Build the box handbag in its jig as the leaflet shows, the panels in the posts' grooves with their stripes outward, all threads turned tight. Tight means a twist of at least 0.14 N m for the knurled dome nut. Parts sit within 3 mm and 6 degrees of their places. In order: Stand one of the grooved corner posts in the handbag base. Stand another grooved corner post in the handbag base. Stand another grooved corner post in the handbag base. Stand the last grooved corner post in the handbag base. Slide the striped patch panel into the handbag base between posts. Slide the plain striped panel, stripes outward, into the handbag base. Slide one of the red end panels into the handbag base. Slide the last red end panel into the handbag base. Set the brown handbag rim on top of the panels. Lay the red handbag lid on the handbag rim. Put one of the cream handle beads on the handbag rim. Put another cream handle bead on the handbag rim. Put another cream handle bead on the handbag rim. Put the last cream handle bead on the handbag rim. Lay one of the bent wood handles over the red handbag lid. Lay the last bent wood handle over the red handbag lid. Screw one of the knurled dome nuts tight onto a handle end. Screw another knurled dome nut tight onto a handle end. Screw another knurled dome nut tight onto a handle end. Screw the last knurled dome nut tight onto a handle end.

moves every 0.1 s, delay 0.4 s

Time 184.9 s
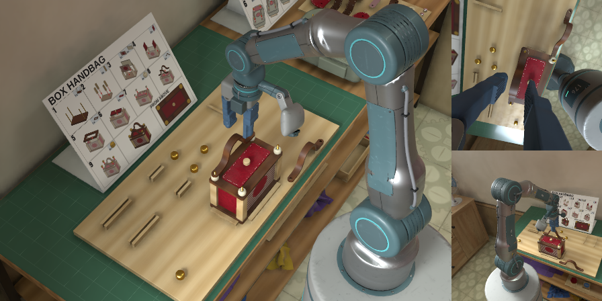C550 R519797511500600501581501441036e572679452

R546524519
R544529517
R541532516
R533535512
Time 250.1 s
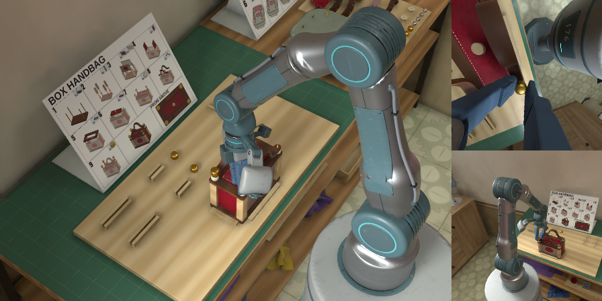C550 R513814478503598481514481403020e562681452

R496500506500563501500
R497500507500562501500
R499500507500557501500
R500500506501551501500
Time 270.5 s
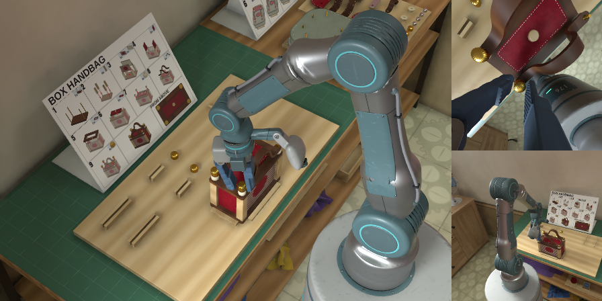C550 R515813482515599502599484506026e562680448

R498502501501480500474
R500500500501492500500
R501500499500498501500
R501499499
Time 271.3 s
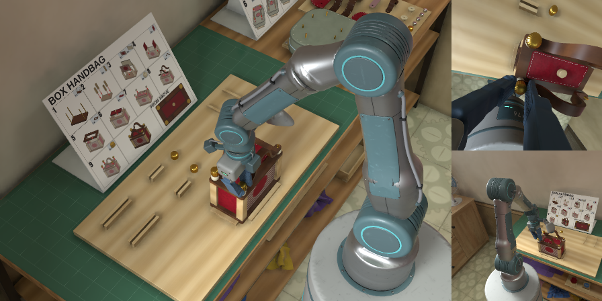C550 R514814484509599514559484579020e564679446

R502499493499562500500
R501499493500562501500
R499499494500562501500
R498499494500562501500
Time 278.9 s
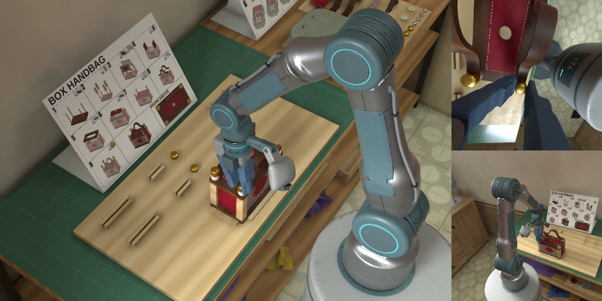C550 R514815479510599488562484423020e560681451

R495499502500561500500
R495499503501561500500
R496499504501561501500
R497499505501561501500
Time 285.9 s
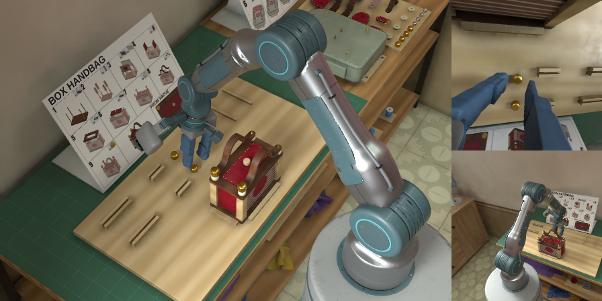C550 R478839519487599489424483437036e534705482

R502520500
R502517500
R502512500
R503507501
hold
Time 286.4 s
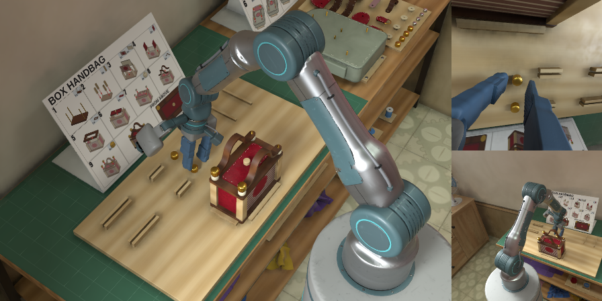C550 R478843520486598489424483437030e532708484

hold
hold
R501500499500499500472
hold
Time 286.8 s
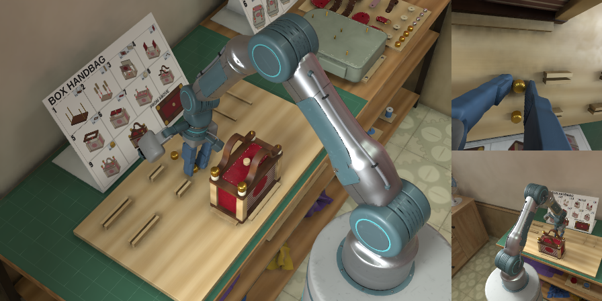C550 R478848520486598489424483437027e531710486

hold
hold
hold
hold
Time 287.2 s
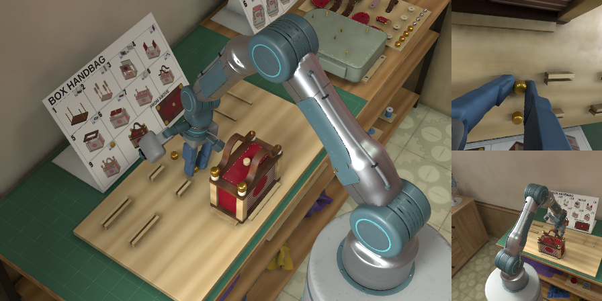C550 R479848520486598489424483437021e531710486

R499491500501498500500
R497482501501494500500
R495469504500487500500
R495460506500480500500
R497450507500472500500
R502446506500465500500
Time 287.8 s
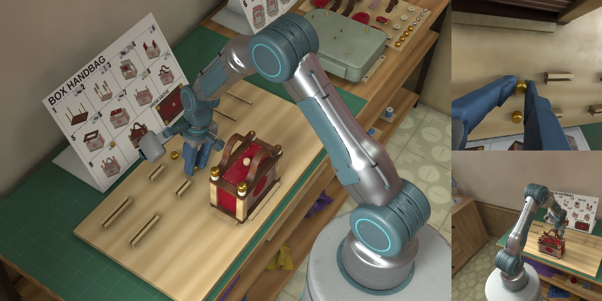C550 R478845520487599490427483434021e532709485

R510445505500461500500
R518446503500458499500
R528451500500457499500
R535457498500456499500
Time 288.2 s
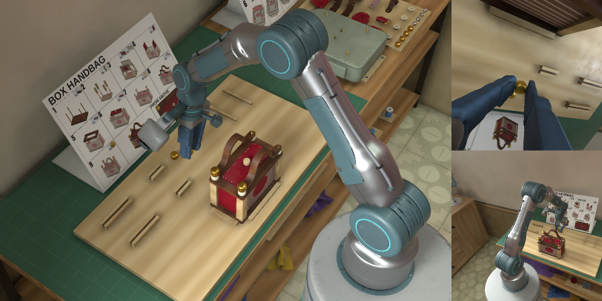C550 R477827523491599486455484412021e537703481

R542465496500456498500
R547471495500455498500
R551479493500455498500
R554484491500455499500
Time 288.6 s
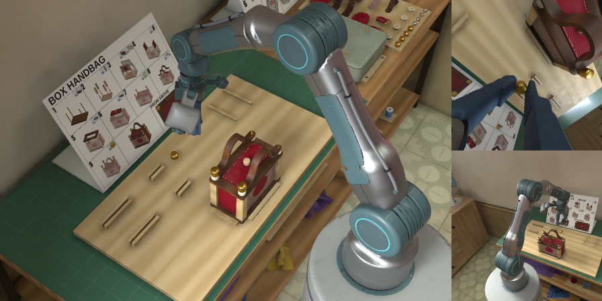C550 R486808523500599485512485402021e545695476

R556491490500456498500
R557496490501457498500
R556502490501460498500
R555507489500463499500
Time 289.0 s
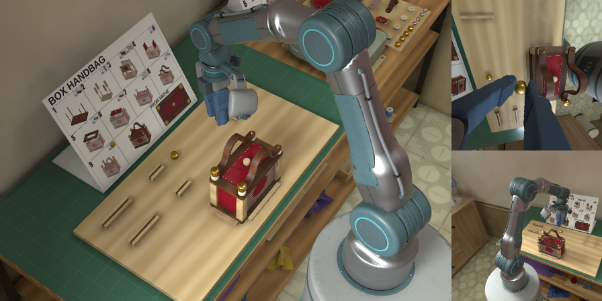C550 R506799521510599489567485428021e556687468

R548513489500469499500
R538517491501476499500
R524518494501485499500
R512517497500491499500
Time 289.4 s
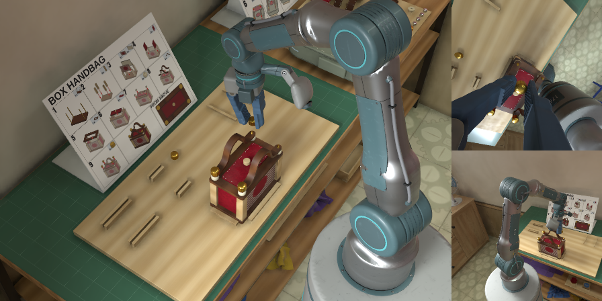C550 R528799517515599497596485475021e567681458

R505514499
R502511499
R501508499
R500506498
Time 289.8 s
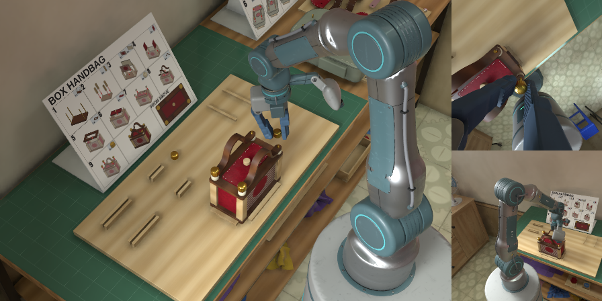C550 R538806514516599501599484500021e570680456

R500504499
R500502499
hold
hold
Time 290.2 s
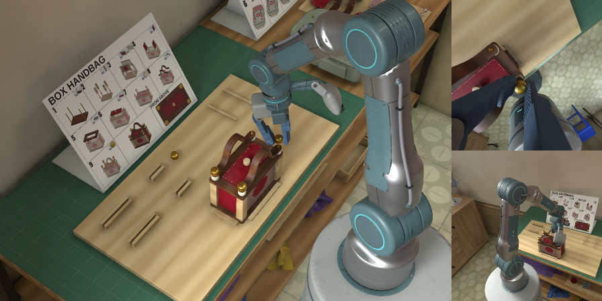C550 R539810514516599501599484501021e569681458

hold
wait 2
R501501499501500498500
R501503499501500496500
R501505499501500496500
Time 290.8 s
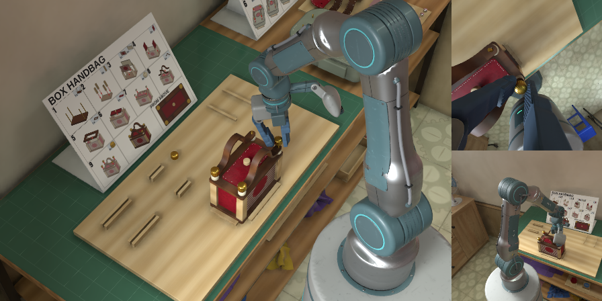C550 R539811514516599501599484500021e568681459

R501505499
R501504498500500499500
R501504498
hold
R501505498
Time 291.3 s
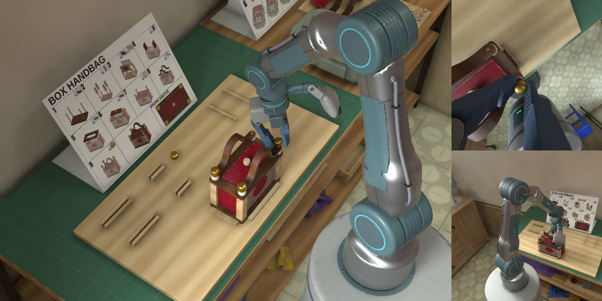C550 R539813514521598502598479500021e566682460

hold
hold
hold
hold
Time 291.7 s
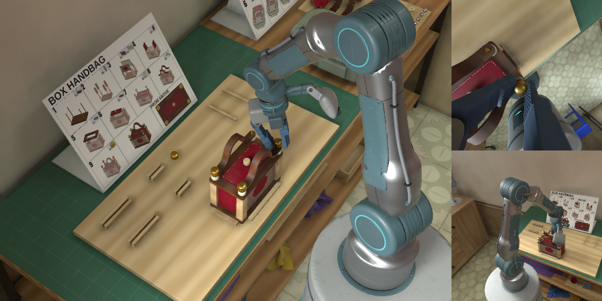C550 R539813514521598502598479500021e566682461

R500500497500523500500
R500500495500545500500
R498500494500557501500
R497500494500558501500
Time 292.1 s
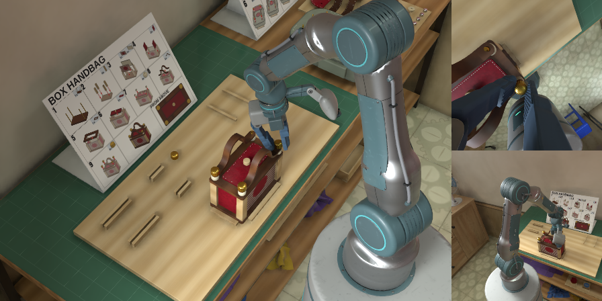C550 R539814514521598502598479500021e565682461

R496500495499558501500
R495500496499558501500
R495500497499558501500
R494500498500559501500
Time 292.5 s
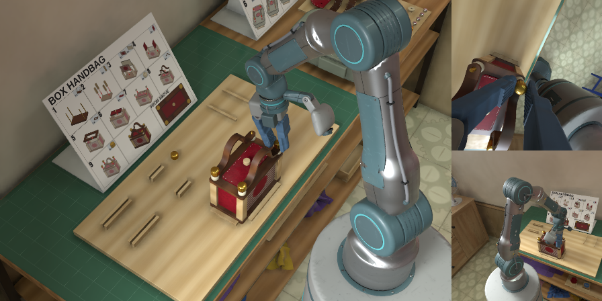C550 R538814512517598489576480438021e565683465

R494500499500558501500
R494500500500558501500
R494500502499558501500
R495500503499559501500
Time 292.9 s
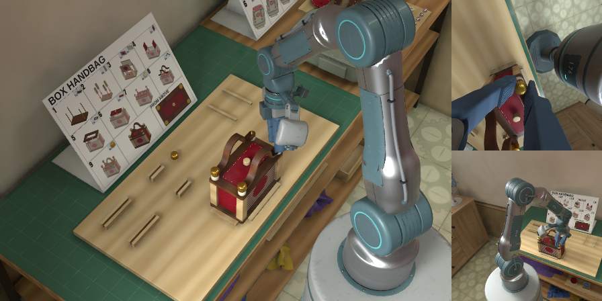C550 R536814511502598480508480402021e568683466

R496500504500558501500
R497500505501558501500
R498500505501558501500
R499500506500558501500
